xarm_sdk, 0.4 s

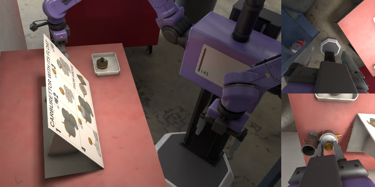R 379 -607 94, -1 0 -100, 44 90 0, 36. L 470 135 247, 0 0 -100, 0 -100 0, 94. Base. Camera 1045 214 947, -59 -36 -72, -60 80 10
right.set_servo_cartesian([379.2, -606.7, 93.7, -179.8, -0.2, 153.7])
right.set_gripper_position(322)
left.set_servo_cartesian([470.3, 134.6, 247.1, -180.0, 0.0, 0.0])
left.set_gripper_position(850)
base.move(0.0, 0.0, 0.0)

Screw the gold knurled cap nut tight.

right.set_servo_cartesian([379.7, -606.4, 93.6, -179.8, -0.3, 152.1])
right.set_gripper_position(123)
left.set_servo_cartesian([470.6, 134.9, 247.0, -180.0, 0.0, 0.0])
